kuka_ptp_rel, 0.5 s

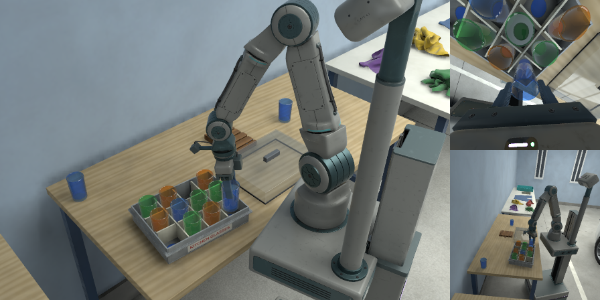R joints 21 16 31 143 -18 33 4, 330 30 135, -13 -5 -99, 36 -93 0, 55. Torso joints 600. Base. Camera -216 977 1076, 41 -69 -59, -86 -51 -1

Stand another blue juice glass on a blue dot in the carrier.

PTP_REL {A1 -5.04, A2 7.84, A3 -5.37, A4 0.69, A5 -10.60, A6 -7.21, A7 10.00}
GRIP(47.6)
